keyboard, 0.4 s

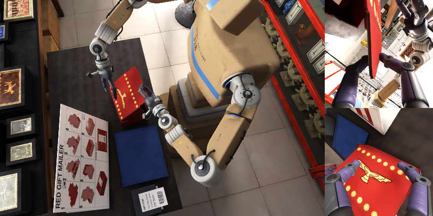R -210 1052 527, 14 83 -54, -56 52 65, 78, tips 0 -47 146, 0 47 147. L -52 990 531, -49 23 84, -64 -75 -17, 0, tips 0 6 145, 0 -7 146. Base. Camera 1191, 4 92 39, 100 -4 0

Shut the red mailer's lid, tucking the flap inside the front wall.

R> d25 f36 s43 k11 e1 l5 L> d2 f5 w1 k2 j7
